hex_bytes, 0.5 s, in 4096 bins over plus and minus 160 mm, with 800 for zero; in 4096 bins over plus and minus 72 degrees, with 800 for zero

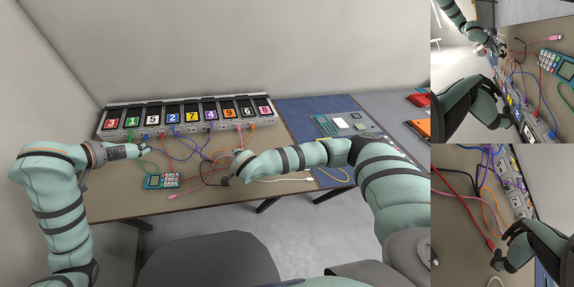R 111 543 289, 28 96 6, -21 0 98, 12, tips 14 22 91, 15 57 91, 5 36 62. L -225 395 260, -10 71 70, -99 0 -14, 14, tips 14 -21 90, 14 -58 91, 5 -36 62. Base. Head -9 46. Camera 1330, 2 82 58, 100 -2 0

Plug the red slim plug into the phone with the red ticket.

88381C9287FE7FF7FADA2800800800800800800800800800800800800800800800D2B800800800800800800800800800800800800800800
